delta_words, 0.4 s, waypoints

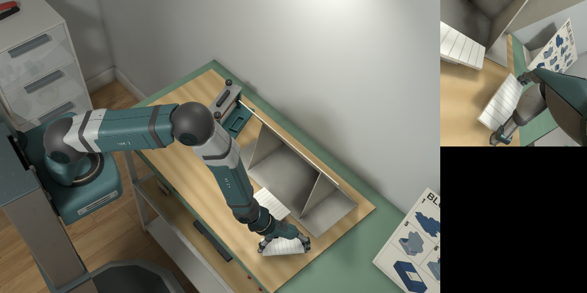R 156 1416 725, 2 98 -19, 100 0 9, 96, tips 15 -22 118, 21 113 120, 4 112 122. Base. Camera 1467, -2 78 62, 100 2 0

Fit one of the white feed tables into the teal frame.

R left 5 up 25 away 10 cw 1t500523506i499483505m500491502 B500500500
